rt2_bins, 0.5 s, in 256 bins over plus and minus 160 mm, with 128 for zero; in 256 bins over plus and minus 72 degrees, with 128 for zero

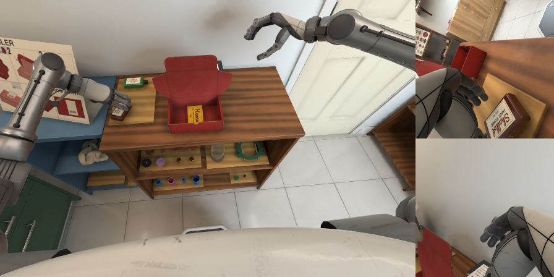R 677 -213 292, 7 68 -73, 83 36 42, 60, tips 12 13 134, 25 89 135, 6 89 135, -11 90 131. L 682 320 62, 39 -16 -91, 35 94 -2, 73, tips 11 -7 134, 25 -95 136, 6 -96 135, -11 -97 131. Base. Camera 125 -7 636, 53 -5 -85, -9 -100 0

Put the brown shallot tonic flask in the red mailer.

0 128 128 128 128 128 128 107 128 128 128 128 128 128 128 128 128 128 128 128 128 128 106 128 128 128 74 128 128 127 128 128 128 128 128 128 128 128 128 128 128 128
